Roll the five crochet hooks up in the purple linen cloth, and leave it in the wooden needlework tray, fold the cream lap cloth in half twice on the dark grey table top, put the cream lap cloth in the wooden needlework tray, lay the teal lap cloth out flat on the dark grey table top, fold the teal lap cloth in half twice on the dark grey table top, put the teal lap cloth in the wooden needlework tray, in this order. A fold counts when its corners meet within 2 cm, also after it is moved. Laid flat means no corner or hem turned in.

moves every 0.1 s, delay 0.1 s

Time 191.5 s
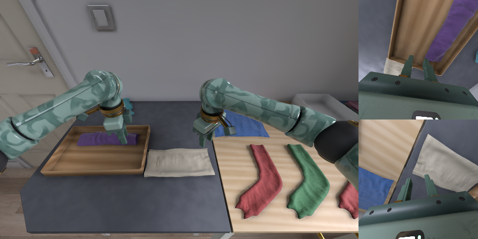C542 R527609335500600500421500439033e587559295 L451602338500600501484499599026e398563289 E500542

R500500491500517500503 L483494493499496500500
R501502491500517501500 L483494493499497500500
R501504492500517501500 L483494494500497500505
R501506492500517500500 L483494494500496500500
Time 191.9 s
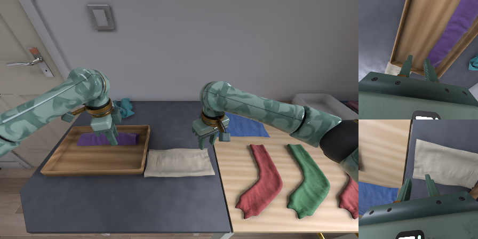C542 R527610331500600500408500461036e589558295 L443600335500600500479500598030e392561286 E500542

R501507492500517500500 L483494493500496500500
R501508493500515500500 L483494493500497500500
R500509493500513500500 L484494493500497500504e490498490
R500511495500510500500 L484494494500496500500
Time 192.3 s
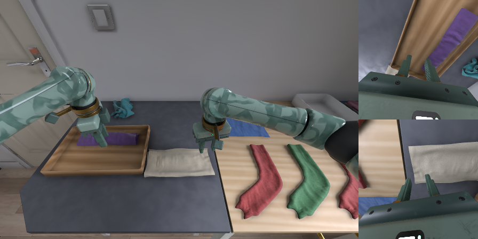C542 R527613328500600500401500485036e591558294 L436598332500600500474500596035e386558281 E500542

R500513497500506500500 L484495494500496501500
R501512498 L487496494500497500500
R501509499 L490497496500498500500
R500505499 L495498497
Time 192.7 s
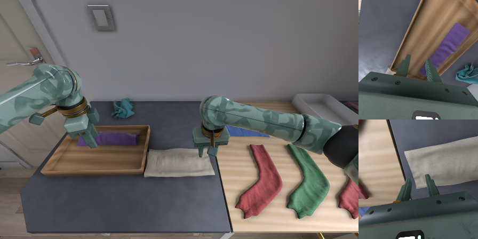C542 R527618327501600500400501495036e591561293 L429596330500600501469499595039e381557277 E500542

L498499499
hold
hold
R500502499 L500499499
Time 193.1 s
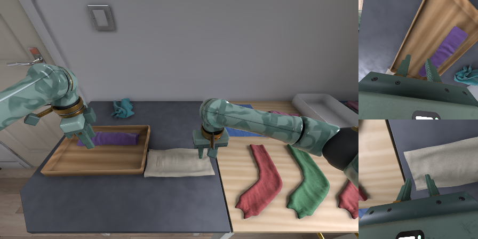C542 R527620327500600500400500495036e591562293 L428596330500600501468499595039e381557276 E500542

R500505499
R501508499500499501500
R501508499
R501508498
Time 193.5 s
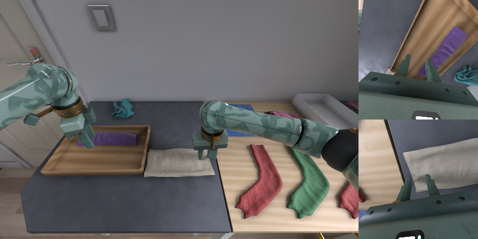C542 R527622326500600500400500494036e591563292 L428595330500600501468499595039e381557276 E500542

R500506498
R500503499500499500500
hold
R500500500500500500500
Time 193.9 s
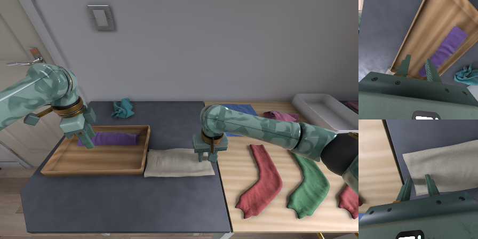C542 R527625326499600500400499494036e591565292 L428595330500600501468499595039e381557276 E500542

hold
hold
R500501499
R500502499
R500503499
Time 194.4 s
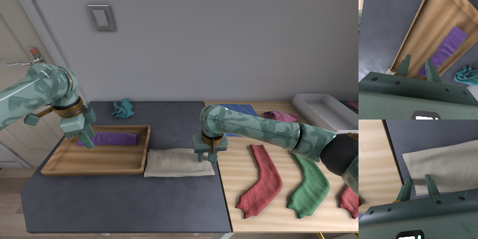C542 R527625326499600500400499494036e591565292 L428595330500600501468499595039e381557276 E500542

R500503500
R500503500
R501504499
hold
